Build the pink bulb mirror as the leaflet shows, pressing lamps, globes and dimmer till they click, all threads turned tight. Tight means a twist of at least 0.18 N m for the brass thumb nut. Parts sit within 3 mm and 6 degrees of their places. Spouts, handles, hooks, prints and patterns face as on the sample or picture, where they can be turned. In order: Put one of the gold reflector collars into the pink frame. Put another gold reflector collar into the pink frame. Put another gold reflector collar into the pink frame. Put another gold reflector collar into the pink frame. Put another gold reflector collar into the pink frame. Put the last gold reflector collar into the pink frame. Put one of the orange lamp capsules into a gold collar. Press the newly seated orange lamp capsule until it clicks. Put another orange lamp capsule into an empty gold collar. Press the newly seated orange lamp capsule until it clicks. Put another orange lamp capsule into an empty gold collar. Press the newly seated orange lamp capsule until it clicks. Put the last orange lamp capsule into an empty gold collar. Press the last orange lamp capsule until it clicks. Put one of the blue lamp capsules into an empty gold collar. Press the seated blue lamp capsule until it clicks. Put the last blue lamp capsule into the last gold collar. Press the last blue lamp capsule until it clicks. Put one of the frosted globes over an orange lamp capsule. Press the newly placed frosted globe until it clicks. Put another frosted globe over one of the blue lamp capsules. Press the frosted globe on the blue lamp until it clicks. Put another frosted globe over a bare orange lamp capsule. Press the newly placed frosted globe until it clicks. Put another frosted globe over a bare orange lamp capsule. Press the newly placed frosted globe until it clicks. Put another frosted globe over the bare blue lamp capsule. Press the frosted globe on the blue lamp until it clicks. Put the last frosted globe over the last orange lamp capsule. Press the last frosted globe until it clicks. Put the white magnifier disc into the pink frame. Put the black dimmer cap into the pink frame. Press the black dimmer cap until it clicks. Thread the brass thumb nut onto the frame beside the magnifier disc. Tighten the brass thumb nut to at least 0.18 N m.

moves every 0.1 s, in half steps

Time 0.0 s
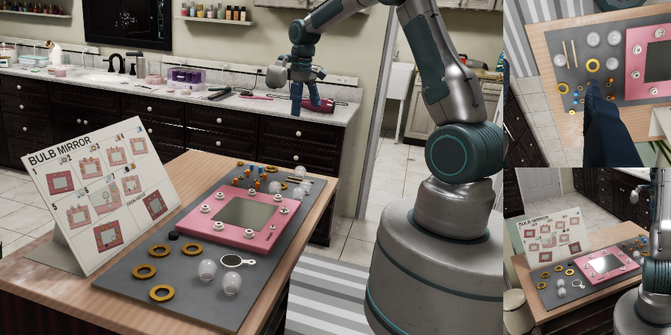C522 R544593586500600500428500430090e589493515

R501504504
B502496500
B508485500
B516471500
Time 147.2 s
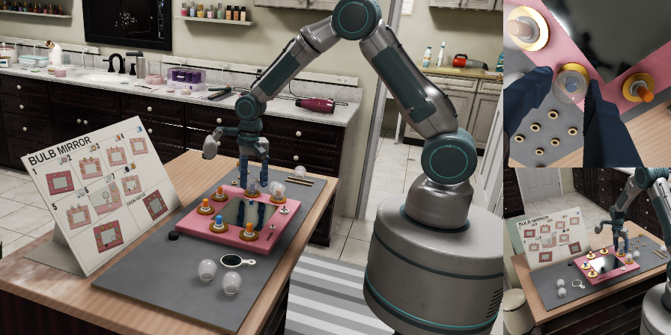C522 R506644552500600500403500477054e568514524

hold
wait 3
R500500500
R499498498
R499482498
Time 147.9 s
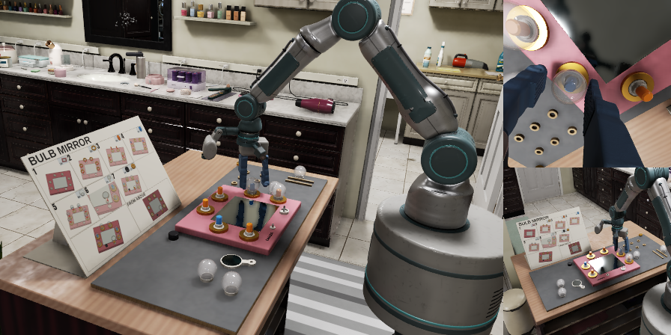C522 R506644552500600500403500477054e568514524

R500464500
R503454500
R508458501
R532474507
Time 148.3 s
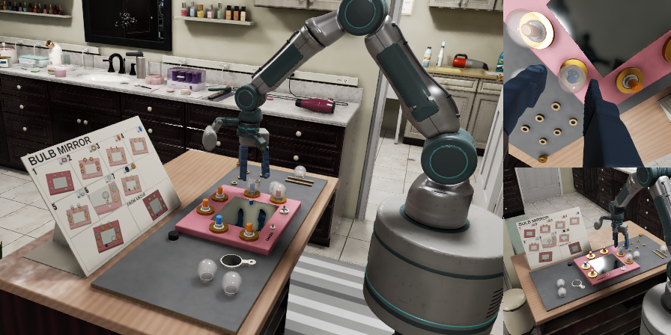C522 R506636552499600500403499477054e572510523

R553494513
R543512510
R520522504
R503530500
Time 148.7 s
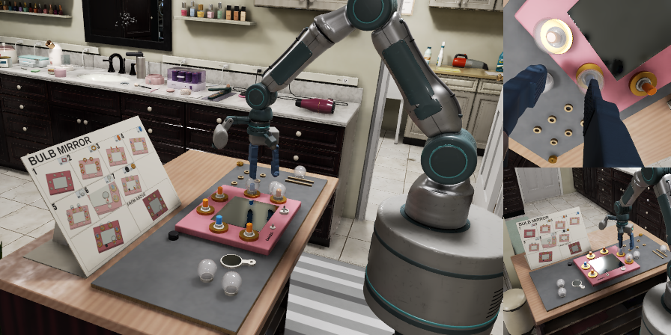C522 R513636554499600500403499477054e576508523

R502536499
R502538499
R502540499500500497500
hold
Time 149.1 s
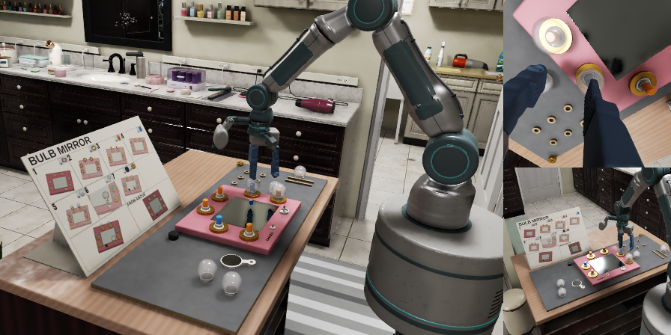C522 R513636554498600500403498477054e575508524

hold
R503520500
R503502500
R507490505
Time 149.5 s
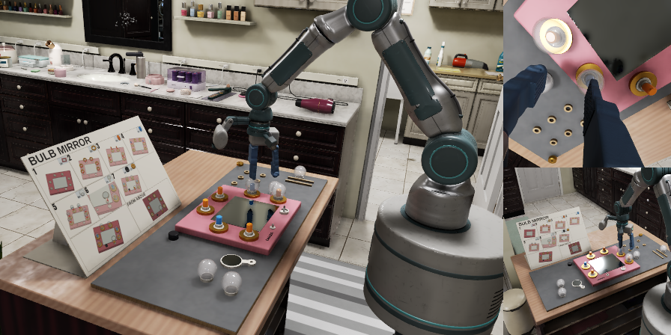C522 R513636554499600500403499477054e576508523

R513480512
R528474523
R540478537
R546506545
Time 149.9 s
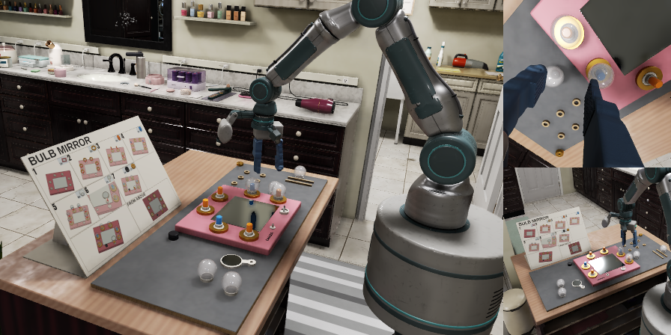C522 R518632559499600500403499477054e580505524

R545532546
R536546535
R522542523
R512526508
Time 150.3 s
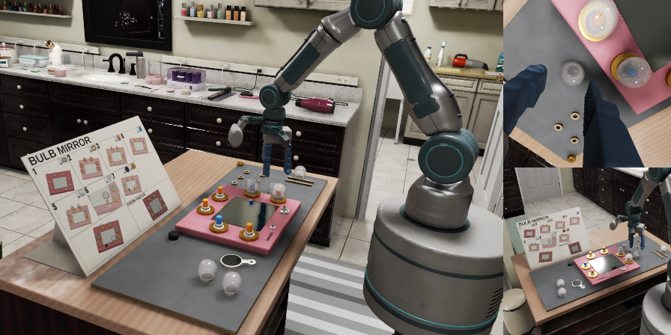C522 R525639566500600499403499477054e580507530

R504510502
hold
hold
hold
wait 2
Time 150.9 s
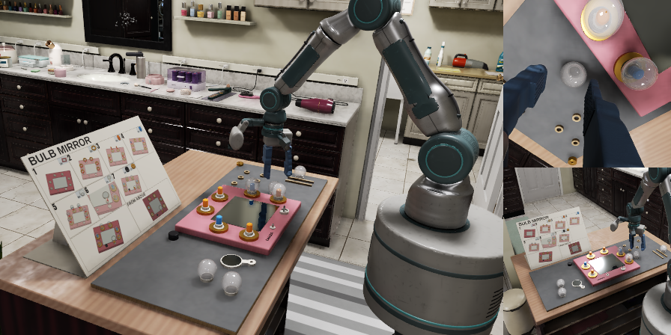C522 R525640567500600500403500477054e580508530

R500502497
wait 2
R503500500
hold
R503510500
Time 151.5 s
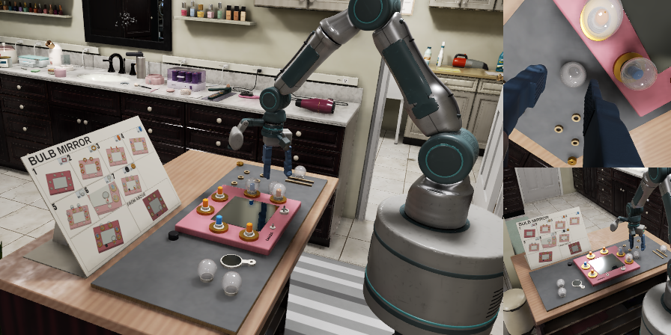C522 R525640566500600500403500477054e580508530

R502528499
R503544500
R503554500
R504548502
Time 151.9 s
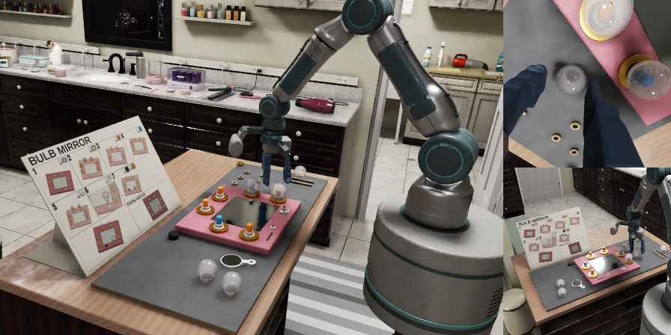C522 R525648566500600500403500477054e576511533

R506532500
R506514500
hold
hold
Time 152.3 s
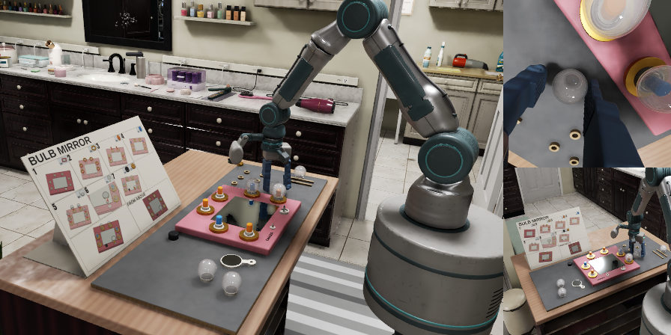C522 R525652567500600500403500477054e574513534

R503502500500500500484
hold
hold
hold
hold
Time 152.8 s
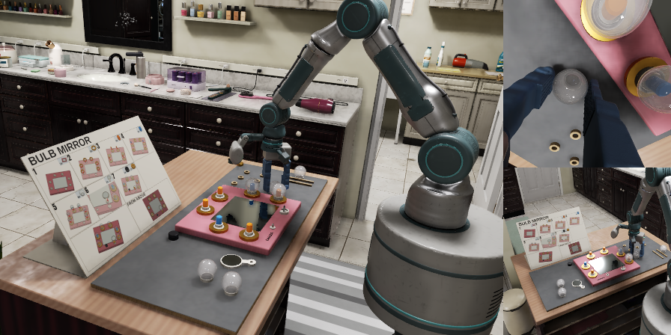C522 R526652567500600500403500477044e574513534

hold
hold
R502502499500500500490
hold
hold
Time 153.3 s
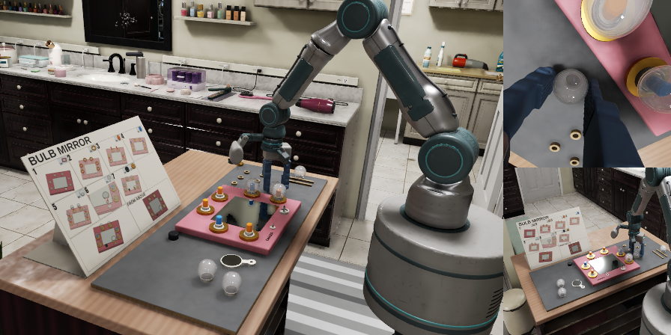C522 R526652567500600500403500477044e574514534

R502478499
R500452497
R493422492500496500500
R481408484500492500500
